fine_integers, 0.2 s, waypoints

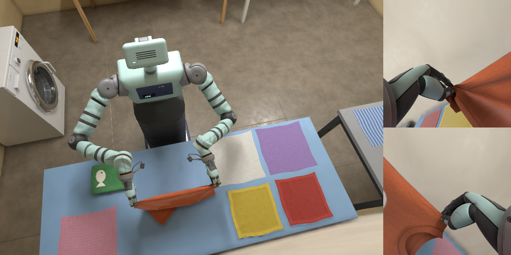R 638 -182 1032, 47 0 -88, 88 1 47, 0, tips 13 37 102, 16 48 104, 4 49 104. L 635 197 1031, 55 5 -83, -80 -26 -54, 0, tips 13 -37 103, 17 -46 105, 2 -43 103. Base. Camera 833 38 2147, -42 9 -90, 21 98 0
63797,-18245,103226,19396,19534,4884,0,1259,3675,10209,1626,4826,10441,440,4863,10435,63546,19655,103125,-21480,16123,-6013,0,1342,-3735,10261,1742,-4625,10511,172,-4278,10350,0,0,0

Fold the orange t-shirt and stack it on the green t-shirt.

61700,-18262,100963,19424,19554,4841,0,1654,6142,8809,1651,2980,9574,428,3980,9996,61343,19735,100862,-21296,16475,-5917,0,1745,-6378,8674,1583,-2604,9457,386,-3585,9988,-1,-2,0
